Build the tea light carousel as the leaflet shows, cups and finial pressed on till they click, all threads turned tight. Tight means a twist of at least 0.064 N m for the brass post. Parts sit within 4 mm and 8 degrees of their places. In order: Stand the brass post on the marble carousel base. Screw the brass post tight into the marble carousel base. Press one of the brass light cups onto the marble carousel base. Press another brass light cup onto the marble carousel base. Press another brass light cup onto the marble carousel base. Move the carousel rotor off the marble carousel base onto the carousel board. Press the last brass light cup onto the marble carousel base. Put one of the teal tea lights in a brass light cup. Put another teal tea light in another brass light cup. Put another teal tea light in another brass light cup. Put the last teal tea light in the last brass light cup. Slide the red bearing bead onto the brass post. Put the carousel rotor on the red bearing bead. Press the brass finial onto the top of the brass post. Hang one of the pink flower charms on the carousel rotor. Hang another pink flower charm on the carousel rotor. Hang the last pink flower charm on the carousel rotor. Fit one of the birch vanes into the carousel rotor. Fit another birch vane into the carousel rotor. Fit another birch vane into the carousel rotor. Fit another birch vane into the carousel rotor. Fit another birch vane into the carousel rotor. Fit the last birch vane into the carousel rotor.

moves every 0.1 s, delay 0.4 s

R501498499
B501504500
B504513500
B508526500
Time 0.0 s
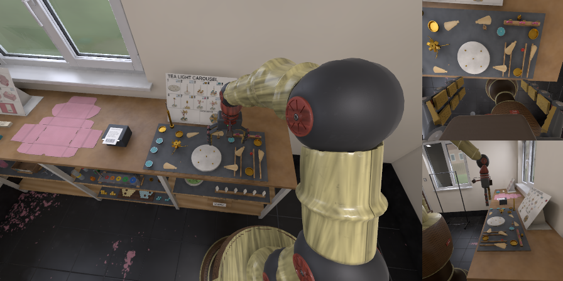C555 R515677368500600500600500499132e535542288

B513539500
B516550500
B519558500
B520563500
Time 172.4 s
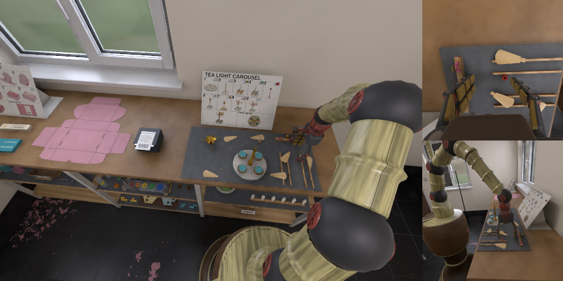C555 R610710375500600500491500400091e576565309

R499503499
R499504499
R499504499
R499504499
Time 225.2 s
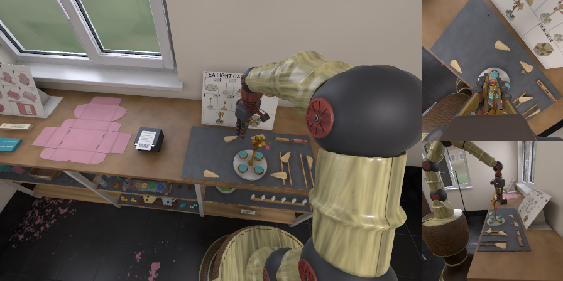C555 R532668375500600500574500568015e541543286

hold
hold
hold
R502499499
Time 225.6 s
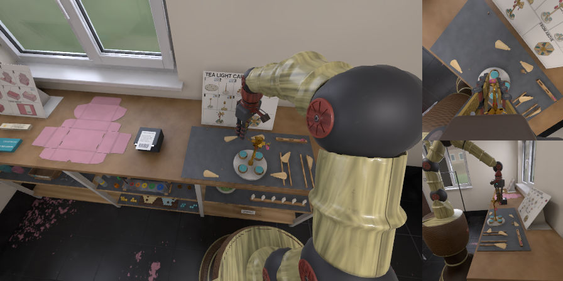C555 R532668375500600500574500568015e541543286

R503499499
R503499499
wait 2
R505499496
R508499493
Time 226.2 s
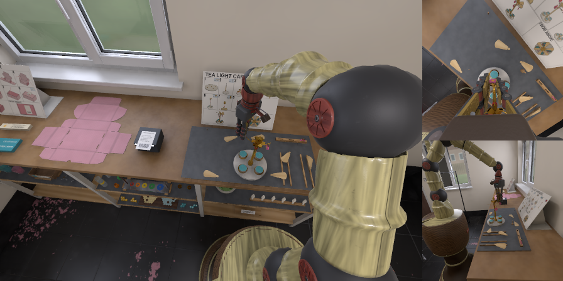C555 R532669375500600500574500568015e541543286

R509500492
R508501492
R506502493
R505502495
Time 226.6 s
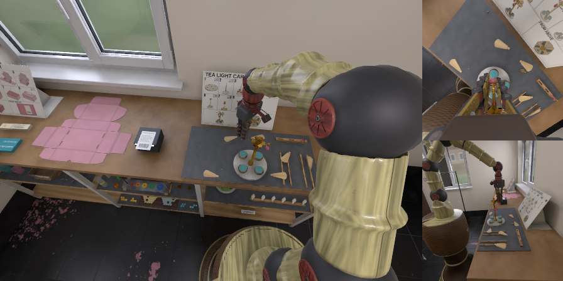C555 R533669374500600500574500568015e541543286

R504502496
R503503497500499500513
hold
hold
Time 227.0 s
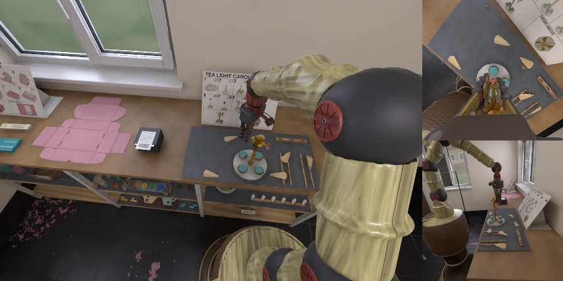C555 R536670372500600500574500568015e542543284

hold
hold
hold
hold
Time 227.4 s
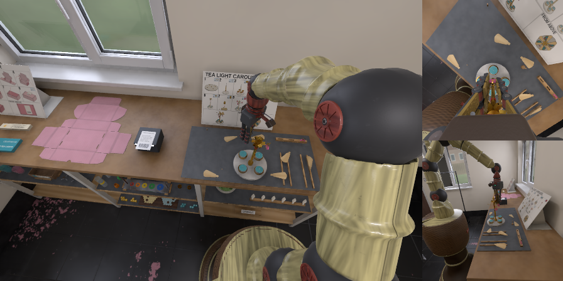C555 R536671371500600500573500568015e542543284

hold
R501497499
R500490500
R500481502500501500500
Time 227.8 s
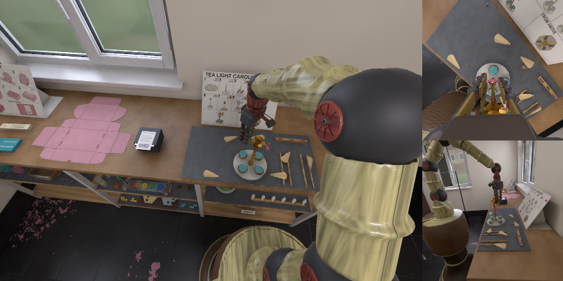C555 R536671371500600500573500568028e542543284

R505471507500502500500
R514467514500505500500
R532477524500509500500
R548494530500513500500
R558510528500515500500
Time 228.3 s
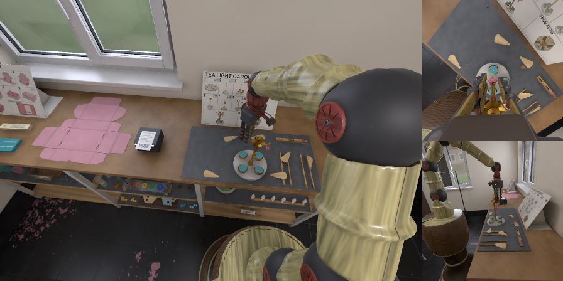C555 R536668371500600500573500568028e542542283

R560518521500516500500
R560523513501516499500
R560525508501515499500
R560527507501515499500
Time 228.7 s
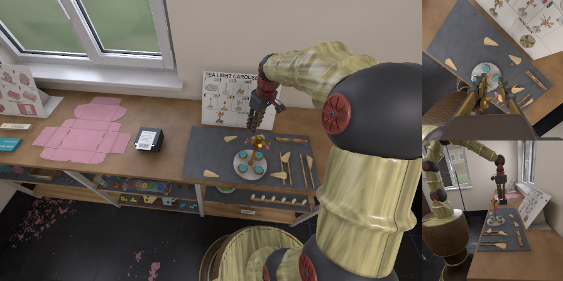C555 R547660381500600500580500560028e546543287

R560529507500515499500
R560529507501515499500
R560529507501515499500
R560528506501515499500
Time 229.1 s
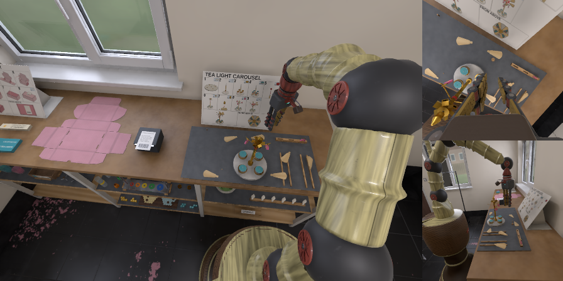C555 R570668387499600500591501541028e554548296

R559528506500515499500
R556527506500515499500
R551526506501514498500
R538526504501512498500
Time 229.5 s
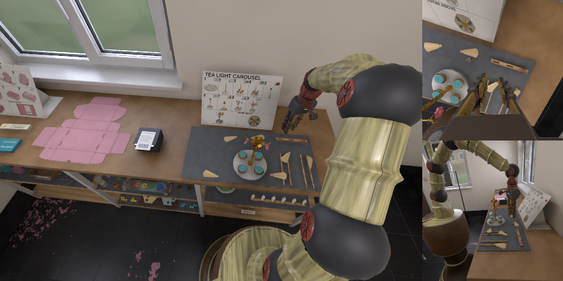C555 R593680390499600500598501521028e565556305

R524525502501509499500
R510520500501506499500
R503513500501504499500
R499505499
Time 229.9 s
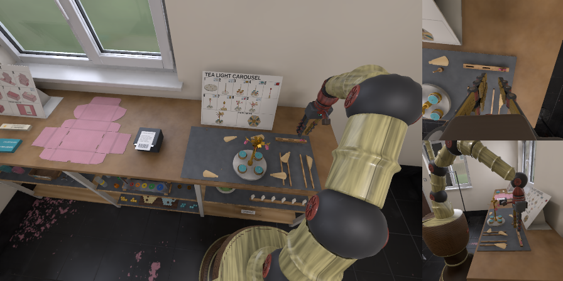C555 R615692393499600499600501501028e577566313

R499501499
hold
hold
hold
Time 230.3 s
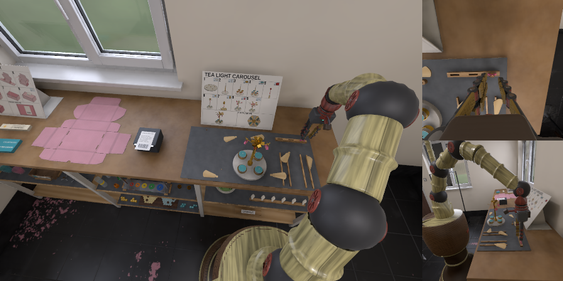C555 R622700394499600500600501491028e581572316

hold
R497498499
hold
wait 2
R499505499
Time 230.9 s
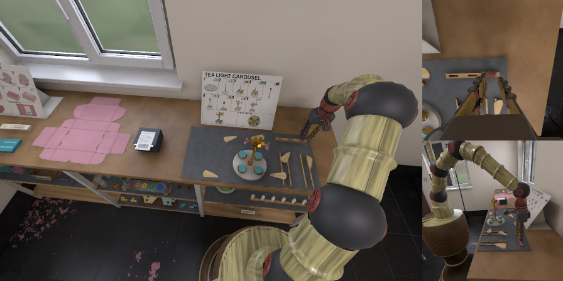C555 R622701394500600500600500491028e582572317

R499512499
R498515499
R499511500500499499472
R499505499
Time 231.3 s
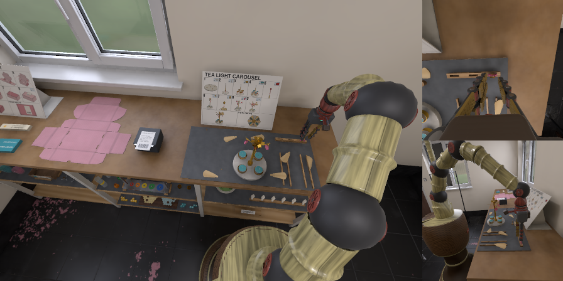C555 R622701394500600500600500491028e581572317

R499500498500500500500
hold
hold
hold
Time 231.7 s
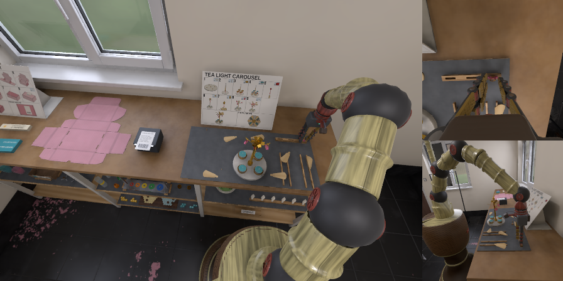C555 R621707394500600500600500492028e582575318

R499498500
hold
hold
hold
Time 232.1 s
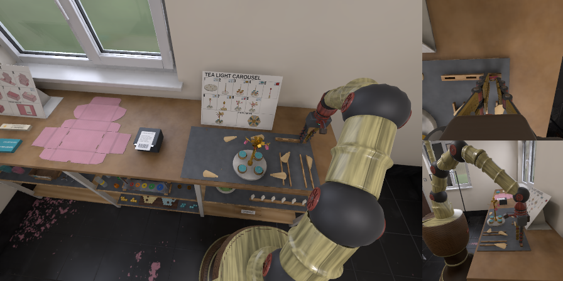C555 R621707394500600500600500491016e582575319

R499497499
R499489499
R497479498
R489468491
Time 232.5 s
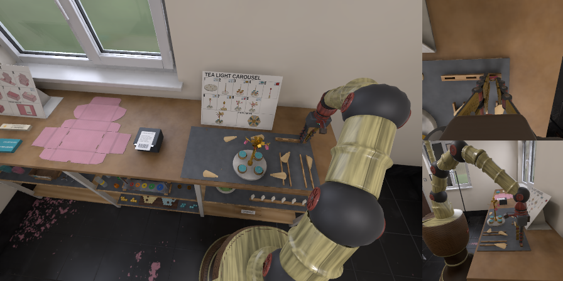C555 R621707394500600500600500491015e582575319

R477465480500502500500
R462472469500503500500
R451482461499503500500
R445489456499503500500
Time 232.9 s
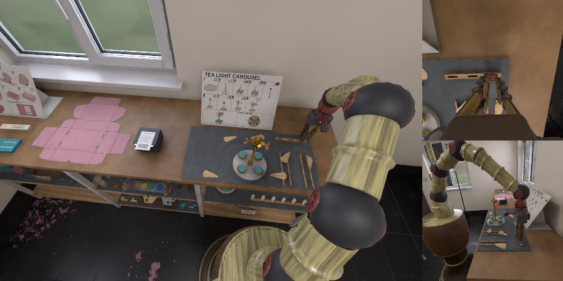C555 R621702394500600500600500491015e581573317

R446489457499504501500
R446490456499504501500
R447490456499504501500
R446489456499504501500
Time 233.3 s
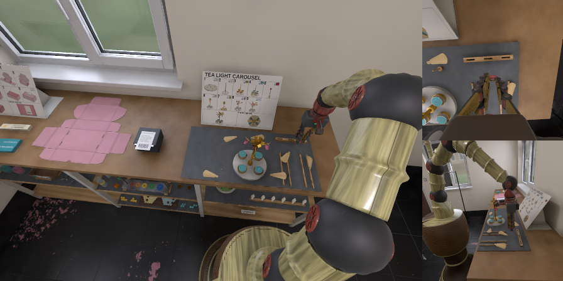C555 R606693382501600501599499488015e573560307

R447486455499504501500
R449483455499504501500
R451479455499503502500
R452474457499503502500
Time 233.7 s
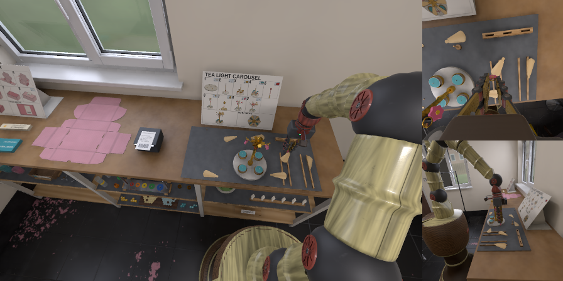C555 R585689365501600501598499482015e561550292

R453470460499504502500
R451468470499504501500
R450470480498504501500
R457477495
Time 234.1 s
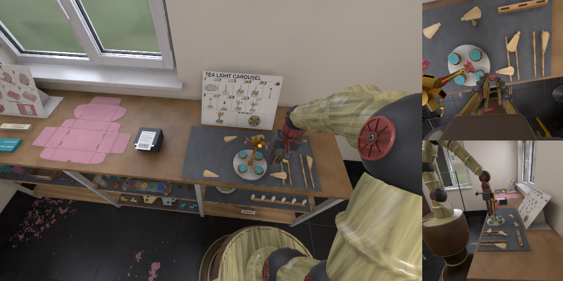C555 R565682347501600501597499477015e551541274

R469485505499502502500
R486494511
R498499511
R503500507
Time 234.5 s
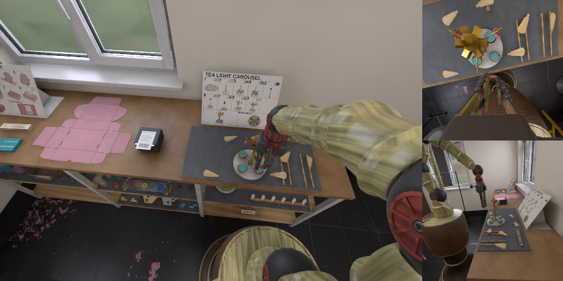C555 R546670337502600501596498472015e545537256

hold
hold
hold
hold
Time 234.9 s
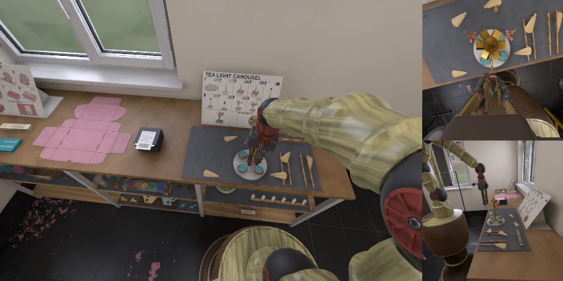C555 R540668341500600500596500471015e545536256

hold
hold
hold
R502498499
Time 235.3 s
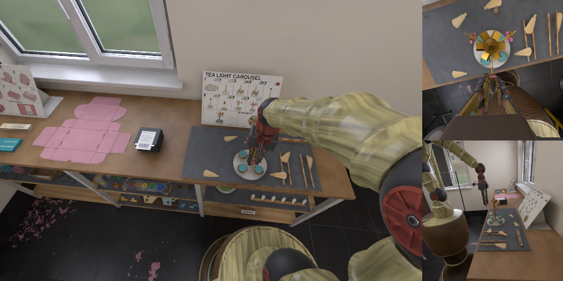C555 R540668341500600500596500471015e544536257

R503499499
hold
hold
hold
R501499504
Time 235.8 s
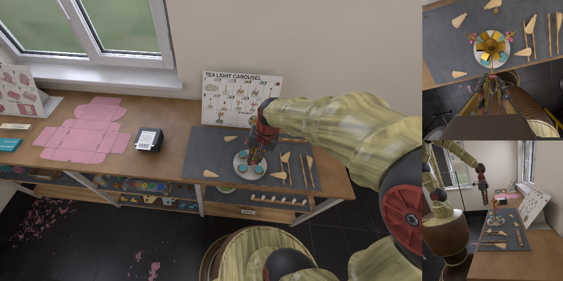C555 R540668341500600500596500471015e544536257

R502499508
R503501509
R503502508
R503502506
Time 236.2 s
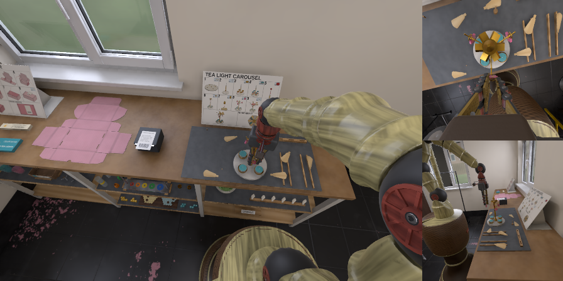C555 R541669341500600500596500471015e544536257

R503501505
R503502503
R502503501500500500513
hold
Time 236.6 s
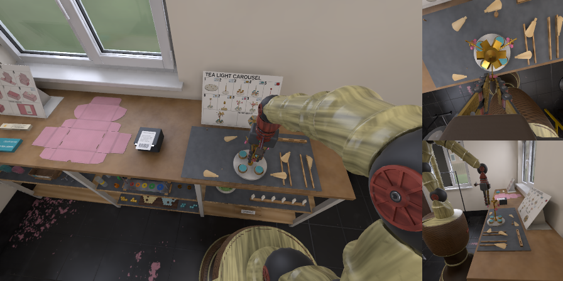C555 R541670345500600500596500471015e544537261

hold
hold
hold
hold
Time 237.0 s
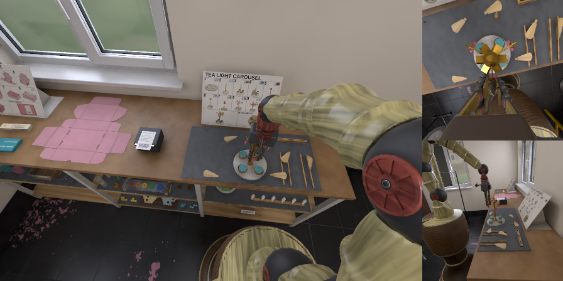C555 R542671346500600500596500471015e544537263

R501497499
R500490498
R502480495
R511470490500505500500
R523468485500512500500
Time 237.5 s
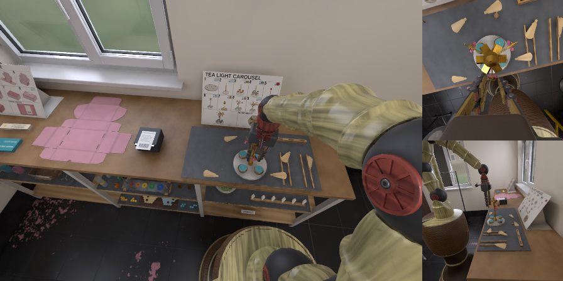C555 R542671346500600500596500471028e544537264

R541486484500523500500
R553510486500531500521
R556534493499534500500
R551546501500534500500
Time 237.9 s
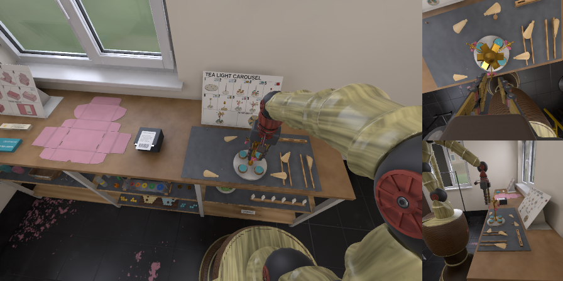C555 R543665344500600500595500469028e545536258

R546554506500534499500
R543554507500534499500
R540553506500532499500
R538551505500530499500
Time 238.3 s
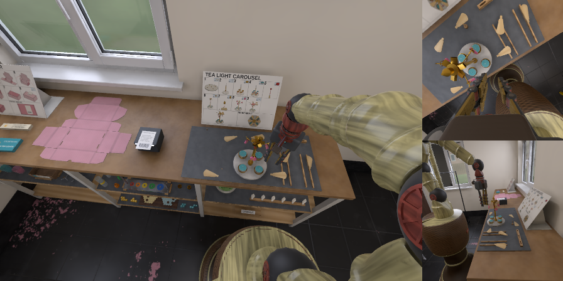C555 R561666341499600500577501436028e547536257

R529545503501526498500
R519538502501521498500
R509526501501514498500
R502517499500509499500
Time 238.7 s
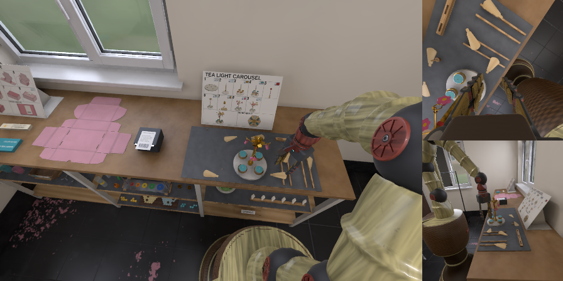C555 R578688343499600499540500409049e555542275

R500507500501504499500
hold
hold
hold
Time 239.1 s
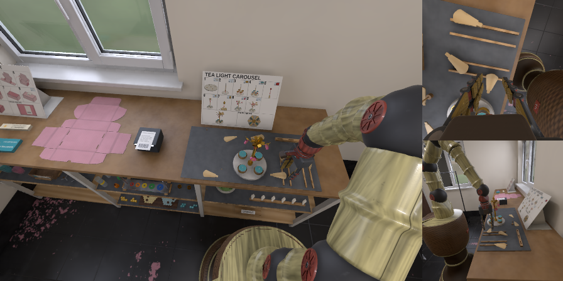C555 R586704344499600499512499401049e562550287

hold
hold
R499500499
hold
